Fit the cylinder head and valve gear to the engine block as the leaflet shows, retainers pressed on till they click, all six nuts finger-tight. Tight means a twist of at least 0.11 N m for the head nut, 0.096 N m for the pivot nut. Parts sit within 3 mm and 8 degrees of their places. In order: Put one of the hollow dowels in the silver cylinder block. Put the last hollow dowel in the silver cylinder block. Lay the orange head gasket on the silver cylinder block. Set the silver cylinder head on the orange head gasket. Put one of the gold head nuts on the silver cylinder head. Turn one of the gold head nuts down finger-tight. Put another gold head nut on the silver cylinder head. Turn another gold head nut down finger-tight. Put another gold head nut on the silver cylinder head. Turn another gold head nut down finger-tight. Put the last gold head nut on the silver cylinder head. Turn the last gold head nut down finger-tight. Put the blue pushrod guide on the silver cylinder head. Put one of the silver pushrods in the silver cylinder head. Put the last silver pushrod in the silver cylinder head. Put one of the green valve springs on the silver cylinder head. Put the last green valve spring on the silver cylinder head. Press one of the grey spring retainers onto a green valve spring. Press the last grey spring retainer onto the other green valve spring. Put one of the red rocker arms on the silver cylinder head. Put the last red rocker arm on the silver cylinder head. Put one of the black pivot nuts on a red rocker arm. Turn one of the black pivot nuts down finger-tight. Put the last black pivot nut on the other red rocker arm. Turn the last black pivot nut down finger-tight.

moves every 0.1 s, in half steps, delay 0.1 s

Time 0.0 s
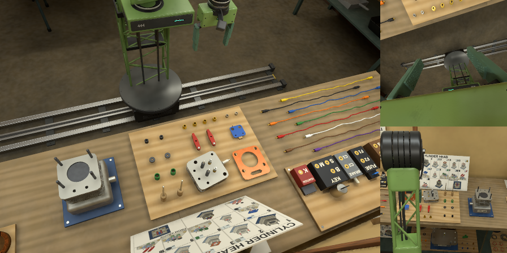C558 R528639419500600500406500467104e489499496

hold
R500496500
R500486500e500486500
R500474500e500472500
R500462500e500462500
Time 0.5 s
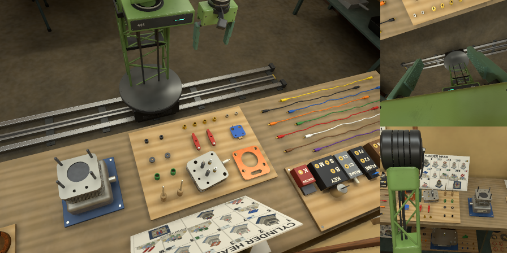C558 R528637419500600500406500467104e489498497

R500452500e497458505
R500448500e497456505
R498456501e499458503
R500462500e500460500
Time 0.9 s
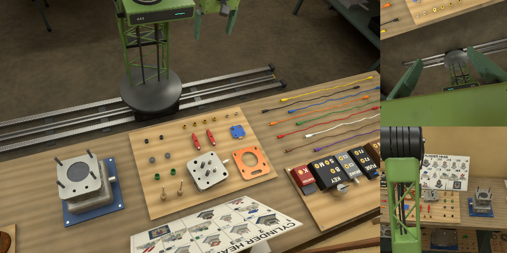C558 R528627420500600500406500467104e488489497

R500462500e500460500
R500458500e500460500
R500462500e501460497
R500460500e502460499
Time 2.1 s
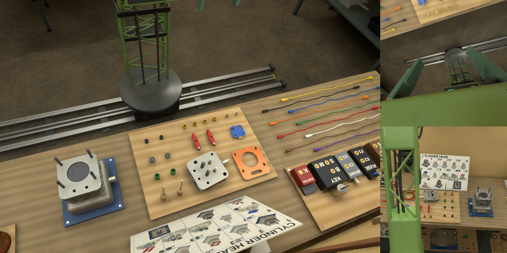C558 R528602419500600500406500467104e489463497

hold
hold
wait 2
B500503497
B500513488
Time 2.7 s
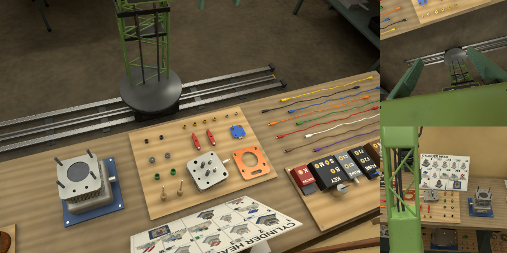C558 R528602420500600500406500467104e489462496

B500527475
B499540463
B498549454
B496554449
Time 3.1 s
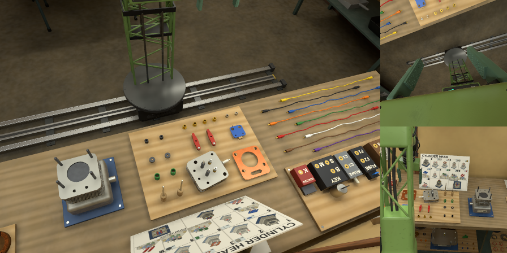C558 R528602418500600500403500475104e496462498

B494554447
B492551449
B491545455
B492536464
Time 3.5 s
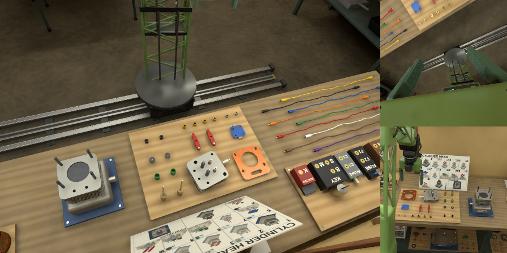C558 R525602418500600500401500489104e504462502

B494523476
B497510489
R497500499
hold
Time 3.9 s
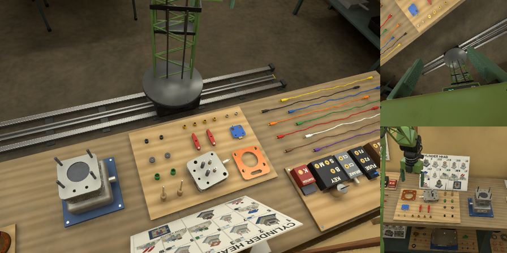C558 R523602419500600500400500497104e508462504

hold
hold
hold
R506512498500498500460
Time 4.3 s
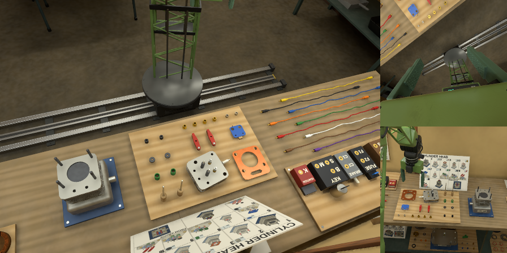C558 R523602419500600500400500497104e508462504

R513528494500498500460
R523554488500496500460
R531574485500494500460
R537586484500492500460
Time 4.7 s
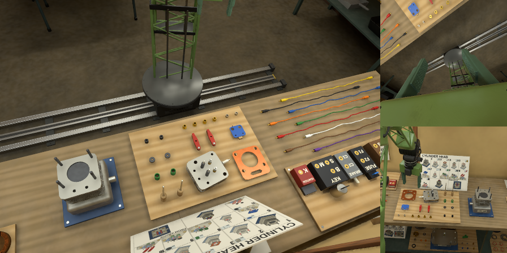C558 R527610418500600500400500494073e510464499

R539590483500492500460
R540594482500492500473
R540594482500492500500
R540594482499492498500
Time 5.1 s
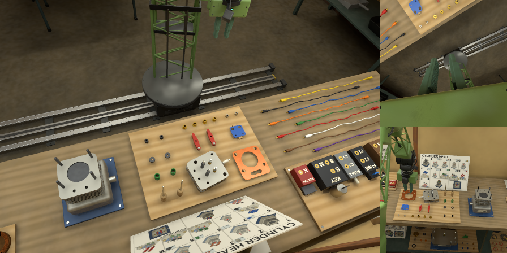C558 R535631414500600501401500488024e518473483

R540592482497492499500
R540592482498492501500
R540594482500492500500
R540594482500492500500
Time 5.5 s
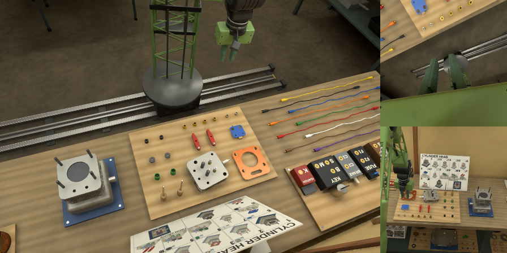C558 R546654409500600500402500481024e529489462

R539594483499492498500
R540592482499492498500
R540592482498492501500
R540594482498492501500
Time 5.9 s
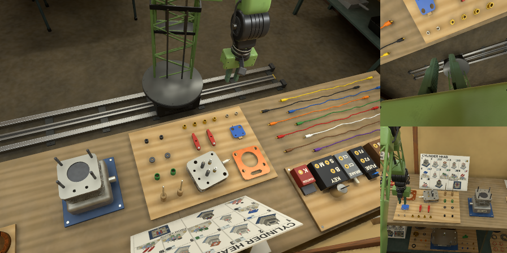C558 R553672406500600501403500476024e537501451

R540594482499492498500
R540594480499492498500
R539592483500492500500
R537588484500492500500
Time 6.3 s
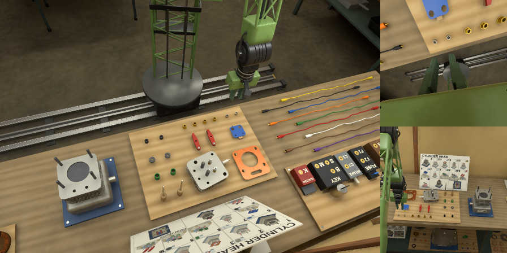C558 R562693402500600500405500470024e547518439

R533580485498494501500
R522560490497496499500
R509536497
R502516499
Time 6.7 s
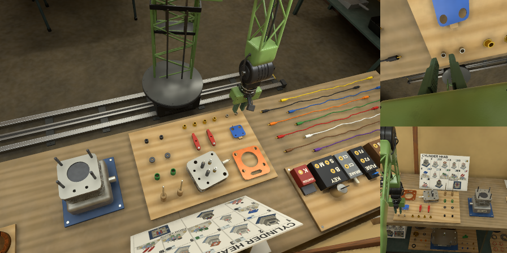C558 R568708399500600500406500466024e555533431

hold
R500500500
hold
hold
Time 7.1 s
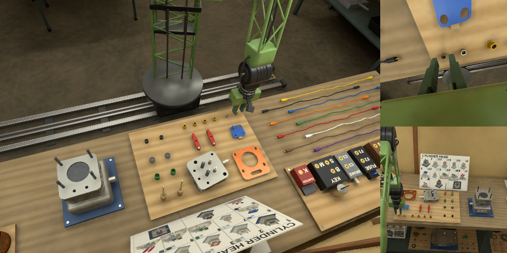C558 R568709399500600500406500466024e555535430

hold
R500512500
R500524500
R500530500
R501526502
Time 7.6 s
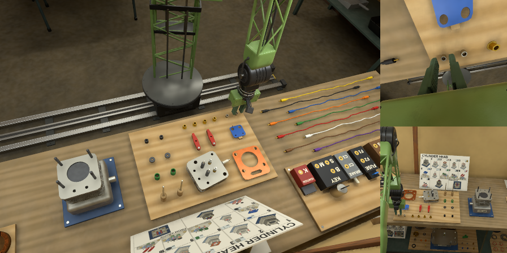C558 R568712399500600500406500466024e555537429

R500514500
hold
hold
R500500500500500500476
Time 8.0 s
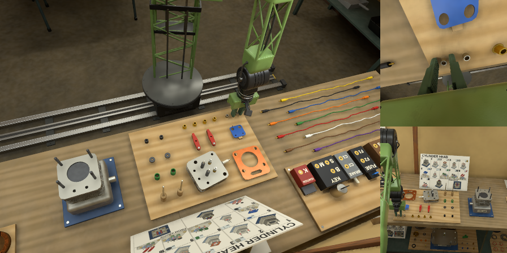C558 R568715399500600500406500466024e556540427

hold
hold
hold
hold
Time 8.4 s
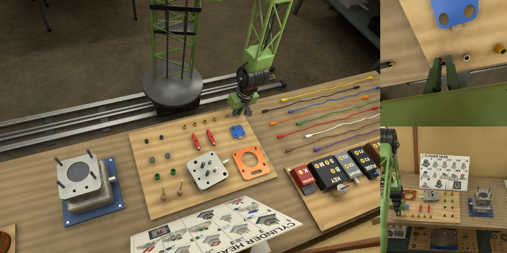C558 R568715399500600500406500466012e556540427

hold
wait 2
R500486500
R497470499
R480464490
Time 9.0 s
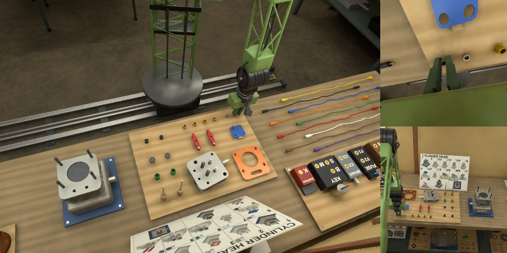C558 R568714399500600500406500466011e556540428

R459466478
R435470463
R417466454
R408466451
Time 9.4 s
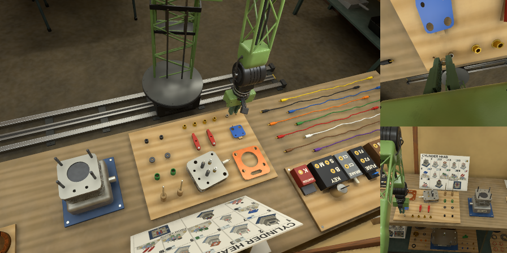C558 R560707395500600500406500466011e547533428

R405468449501500502500
R407468449
R406466447
R407466449
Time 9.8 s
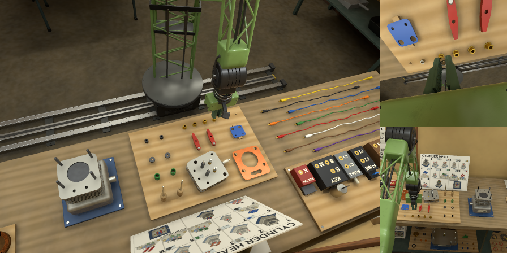C558 R537699382500600500406500466011e525528426

R407468449
R407468449
R406466447
R407466449
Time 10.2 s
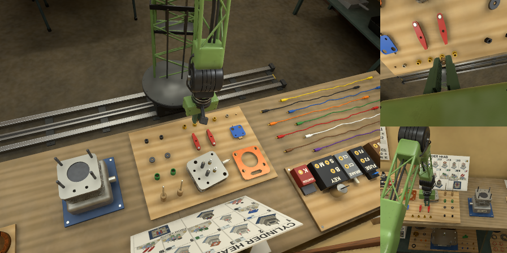C558 R519692372500600500406500466011e513526425

R407468449
R407468449
R406468447
R406466447
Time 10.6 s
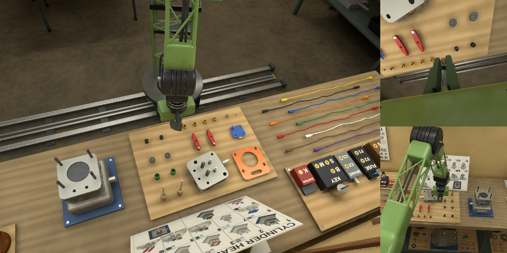C558 R498685361500600500406500466011e498525425

R407466449
R407468449
R406468447
R406468447
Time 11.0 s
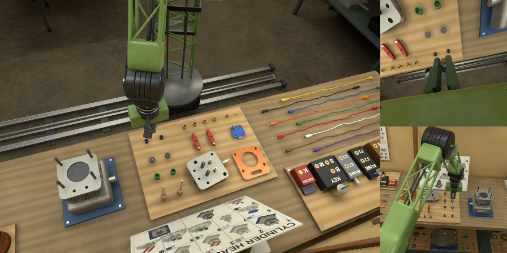C558 R478677350500600500406500466011e485526425

R407468449
R407468449
R405470449
R410474450
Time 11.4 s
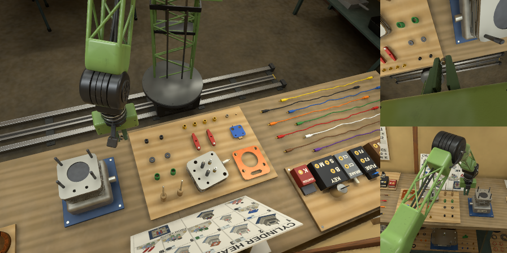C558 R457670338500600500406500466011e472531424

R415482455
R435492465
R461496477
R482498489
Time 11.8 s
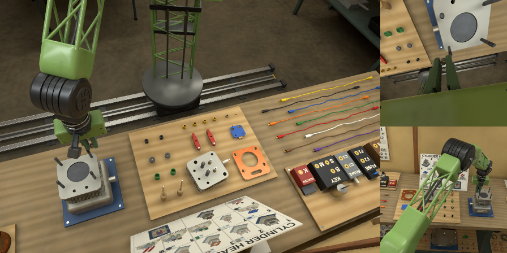C558 R439666329500600500406500466011e462538421

hold
hold
hold
R500508500
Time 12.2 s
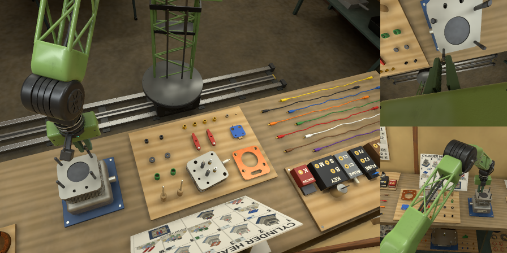C558 R437666327500600500406500466011e461539421

R500514500
R500518500
R501518502
R501528502
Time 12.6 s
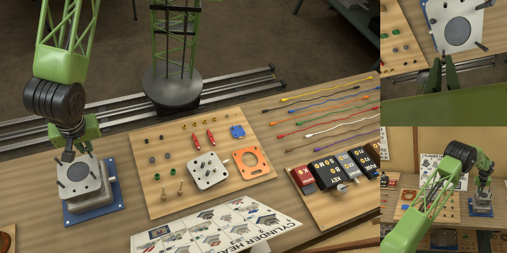C558 R437668327500600500406500466011e460540420

R500540500
R500548500
R500546500
R500534500
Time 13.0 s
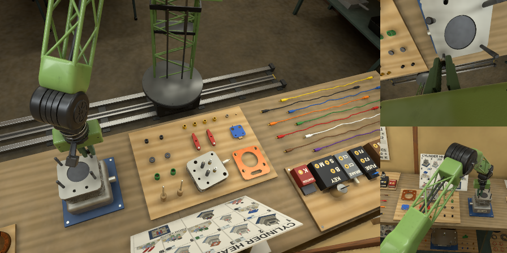C558 R437676327500600500406500466011e460545418

R500520500
R500508500
R500504500
hold
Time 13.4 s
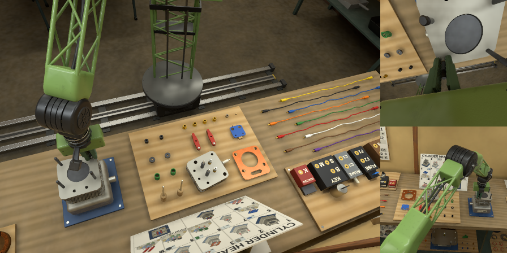C558 R437681327500600500406500466011e459548417

hold
R500500500500500500514
R500498500500500500509
hold
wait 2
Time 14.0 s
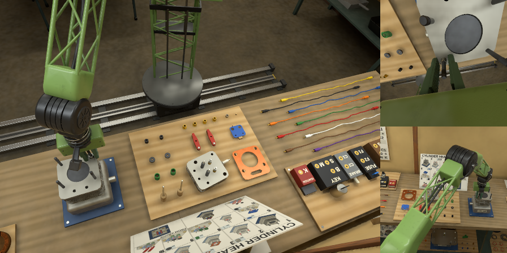C558 R437681327500600500406500466021e459547417

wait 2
R500484500
R500464500
R500434500
R503414501
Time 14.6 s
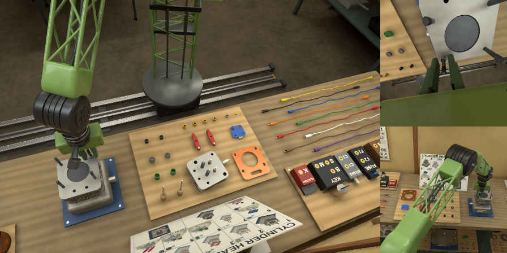C558 R437677327500600500406500466021e460545418

R510412505
R521428512502500499504
R542462524
R565494537
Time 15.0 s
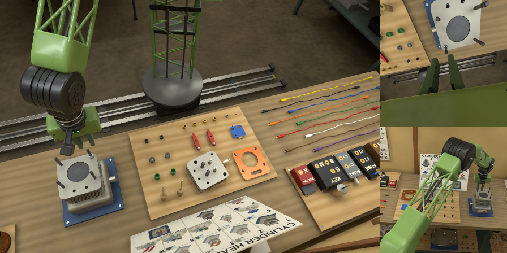C558 R439660329500600500406500466021e462534423

R583516546
R590528550500500500500
R591534552
R591536552
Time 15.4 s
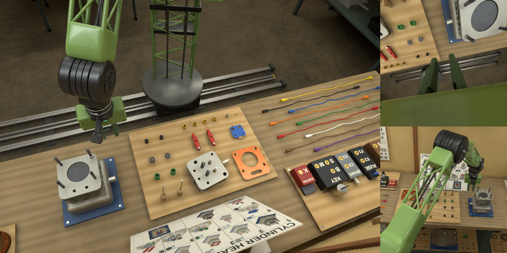C558 R458663340500600500406500466025e475524427

R591536552
R591536552
R593536551
R593536551
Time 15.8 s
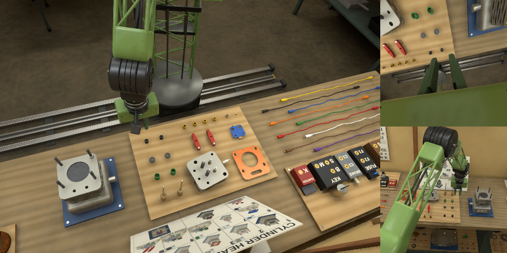C558 R476670349500600500406500466025e484522428

R592536554
R592536554
R591536552
R591536552
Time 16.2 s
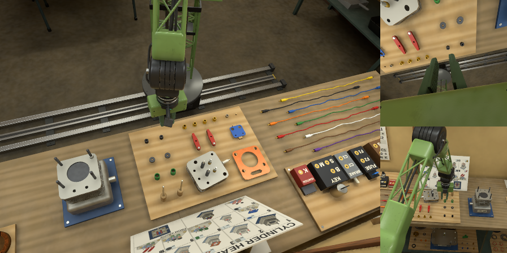C558 R496678361500600500406500466025e497520428

R591536552
R592536554
R593538551
R593536551
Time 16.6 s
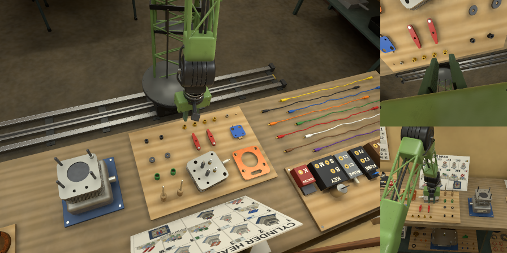C558 R519687374500600500406500466025e515522428

R591536552
R592536554
R591538552
R589542551
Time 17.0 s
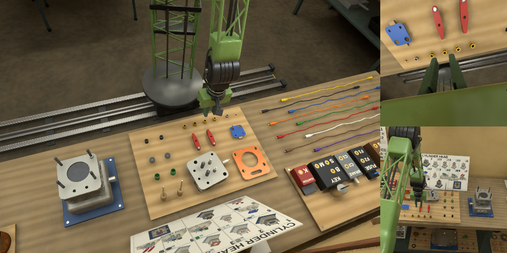C558 R536694384500600500406500466025e527524429

R580550545
R568558539
R546550525
R526534515
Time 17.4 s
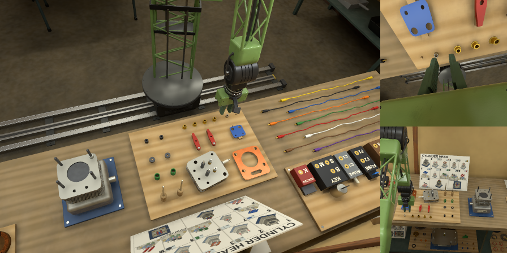C558 R555706394499600500406500466025e545533428

R509518508
hold
hold
hold
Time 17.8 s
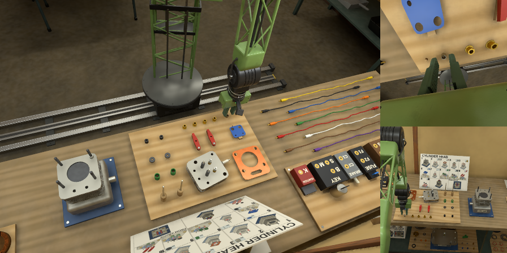C558 R557710396500600500406500466025e547535427

R499512498
R500524500
R500528500
R500526500
